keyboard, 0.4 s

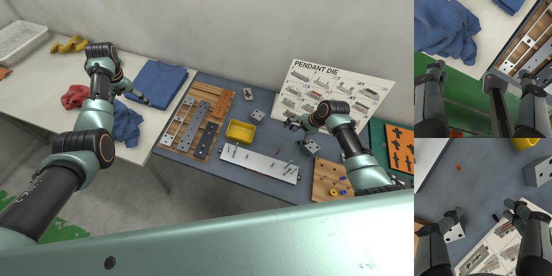R 391 709 434, -12 97 22, -39 -25 89, 74, tips 0 -46 146, 12 45 147, -12 45 147. L -319 589 497, 0 100 0, 99 0 14, 126, tips 0 75 145, 12 -74 147, -12 -74 147. Base. Camera 807, 0 87 50, 100 0 0

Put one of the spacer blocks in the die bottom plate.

R> d84 f16 s32 k9 q6 l6
